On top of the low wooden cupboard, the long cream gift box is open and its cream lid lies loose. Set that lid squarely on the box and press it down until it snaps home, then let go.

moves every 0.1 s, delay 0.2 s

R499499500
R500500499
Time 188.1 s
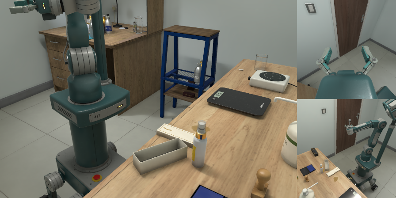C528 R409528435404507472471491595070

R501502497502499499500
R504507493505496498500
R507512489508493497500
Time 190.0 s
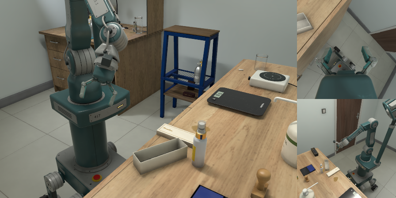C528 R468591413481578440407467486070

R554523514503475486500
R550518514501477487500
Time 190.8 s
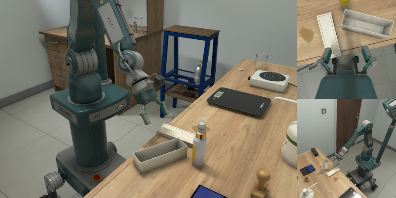C528 R511610422546576453430498429070

R516501506496494493500
R512499504496495494500
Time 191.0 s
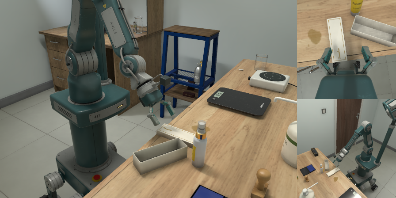C528 R516611424554571455436500423070

R508499503497496496500
R504499502498498498500
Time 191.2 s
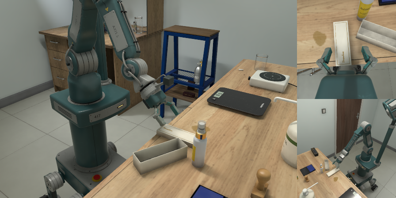C528 R521612425561566455440500420070

R501498501
hold
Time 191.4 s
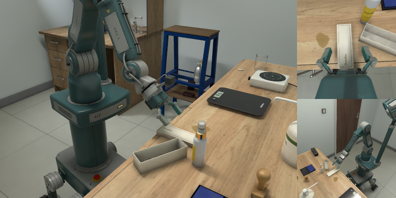C528 R522612426563564455442500418070

R499498500500500499500
hold
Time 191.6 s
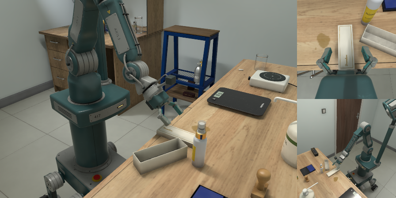C528 R523612426563563455442500418070

hold
R500502500
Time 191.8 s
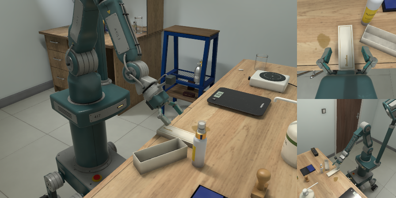C528 R523612426564562455442500418070

R501508500
R504515500500499500500
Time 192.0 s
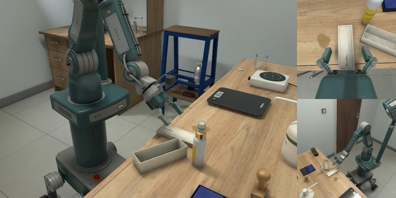C528 R523612426564562455442500418070

R507522499500498500500
R508525497
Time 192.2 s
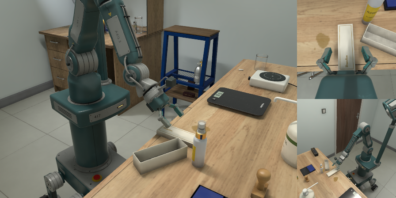C528 R524615426564563455443500418070

R509523495
R508518495
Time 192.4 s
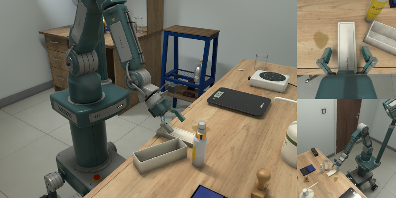C528 R526621425564563456444500417070

R505512497
R502506498
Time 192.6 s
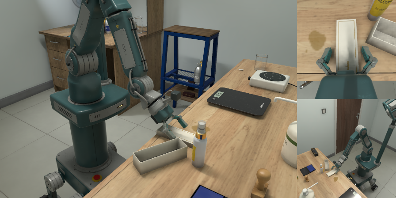C528 R528626424564563456444500417070

hold
R499499500
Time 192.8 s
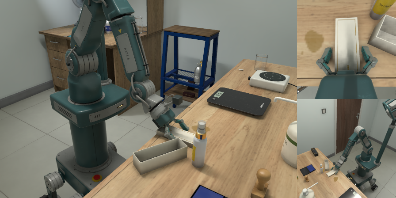C528 R529628423564563456444500417070

R499499500500500500479
hold
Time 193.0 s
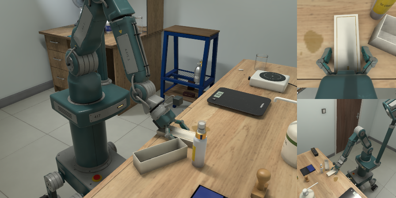C528 R529628423564563456444500417070

hold
hold
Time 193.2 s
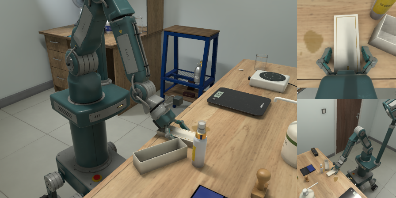C528 R529628423564563456444500417067

R500503500500500500495
hold
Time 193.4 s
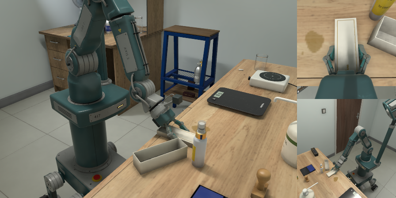C528 R529627423565562456444500417052

hold
R500498500
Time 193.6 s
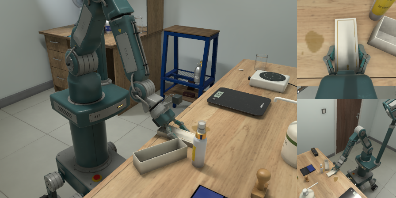C528 R529627423565562456444500417051

R500490500
R499477501500498500500
R496466502500497500500
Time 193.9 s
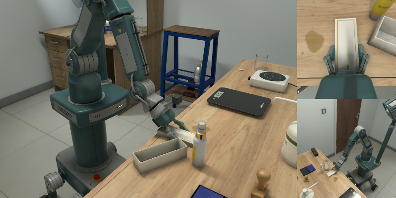C528 R529627423565562456444500417051

R494466503500497500500
R495474503500497500500
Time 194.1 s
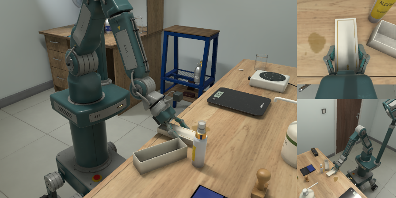C528 R529623423565562457445500417051

R497484502
R498492501500499500500
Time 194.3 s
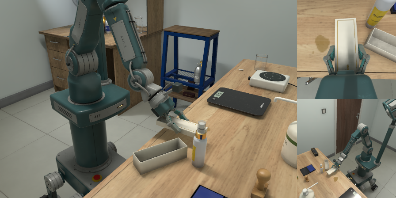C528 R528616424566562458447500415051

hold
hold
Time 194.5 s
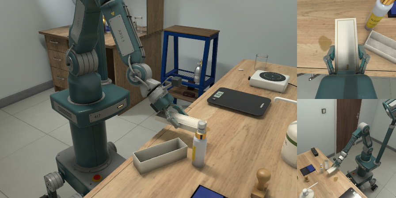C528 R527612424566563459448500415051

R499499500
hold
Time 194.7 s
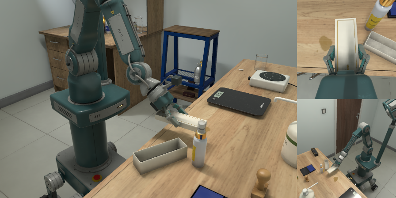C528 R527612425567563459448500414051

R498498500
R498497500
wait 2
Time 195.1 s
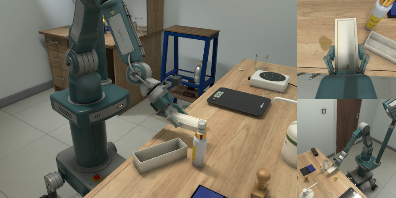C528 R527612424567563459448500414051

hold
R496497499500497499500
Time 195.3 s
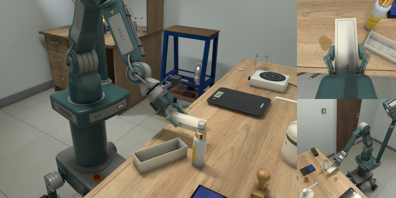C528 R527612424567563459448500414051

R493496498500494499500
R489496496500490500500
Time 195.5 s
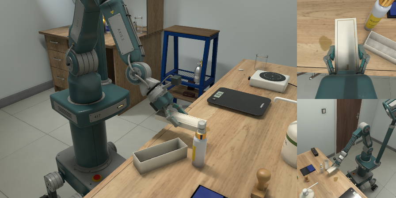C528 R527612424567563460449500414051

R485495494500486500500
R482495492500483500500
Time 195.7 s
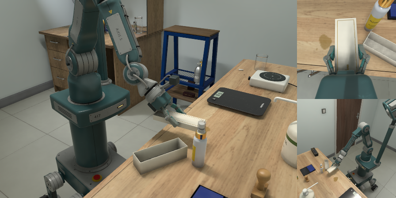C528 R525611424569562464453500411051

R480495492500481500500
R479496492500481500500
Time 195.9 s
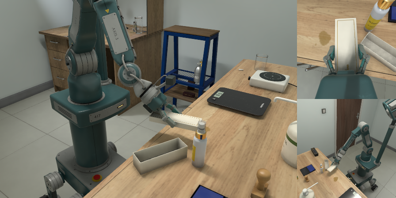C528 R521610422574562474467500406051

R479497492500481500500
R480498492500480501500
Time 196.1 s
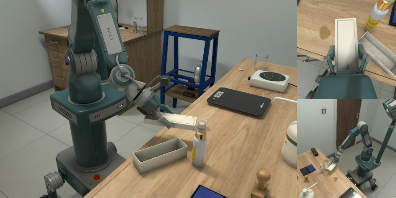C528 R518610420576562482477500403051

R480499492500480501500
R479499492500481500500
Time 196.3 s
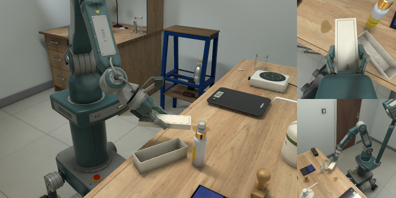C528 R514609419578562493491500400051

R479500492501481500500
R479500492500481500500
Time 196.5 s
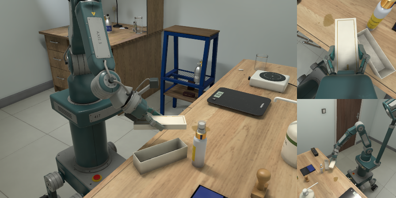C528 R509610417578563504506500400051

R480500492500481500500
R481500493500483500500
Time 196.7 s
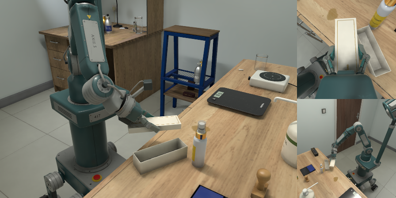C528 R505610415576563516520500402051

R484501494500485500500
R488500495500489500500
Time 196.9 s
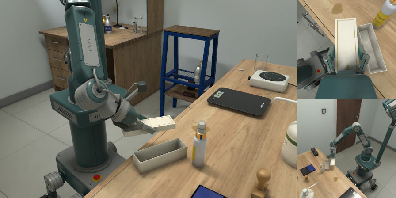C528 R501610413574563526533500406051

R492500497500493500500
R496499499500496500500
